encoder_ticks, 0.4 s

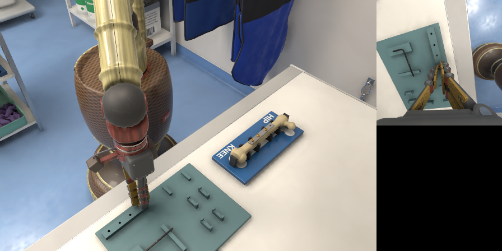R joints 50 19 23 78 0 54 -111, 458 -507 45, 7 -7 -100, -87 49 -9, 7. Torso joints 46. Base. Camera 757 -825 730, -34 61 -72, 88 48 0
2617,2264,2306,2938,2053,2666,787,7,46,0,0,2048

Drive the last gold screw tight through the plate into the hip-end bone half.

2617,2264,2306,2937,2053,2666,787,22,46,0,0,2048
